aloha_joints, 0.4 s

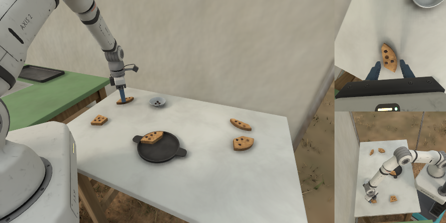R joints -57 55 87 0 37 64, 390 512 33, 0 1 -100, -12 -99 -1, 53. Torso joints 577. Base. Camera 270 -317 469, 34 76 -56, 90 -43 -3
[-0.998, 0.960, 1.520, 0.003, 0.652, 1.115, 0.48, 0.577, 0.000, 0.000, 0.000]

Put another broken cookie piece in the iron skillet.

[-0.998, 0.979, 1.517, 0.003, 0.637, 1.114, 0.48, 0.577, 0.000, 0.000, 0.000]
